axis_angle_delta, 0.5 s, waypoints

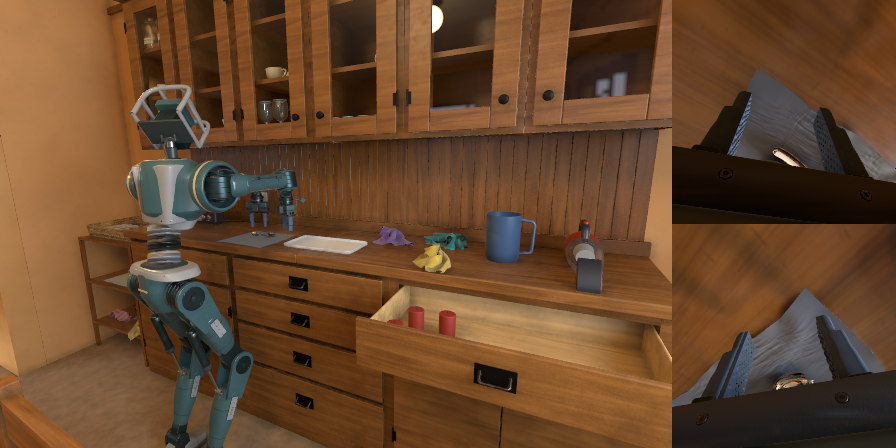R 575 -57 225, -1 0 -100, -43 -90 0, 58. L 566 138 225, 0 0 -100, 44 -90 1, 58. Base. Camera -770 -1289 599, 80 56 -20, 57 -82 -3

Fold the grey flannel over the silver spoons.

right position: 0.4 -0.4 -0.7; rotation: 0.01 -0.02 1.00 26.0
left position: 0.3 0.5 -0.7; rotation: 0.00 0.00 -1.00 26.1
base: 0.0 0.0 0.0
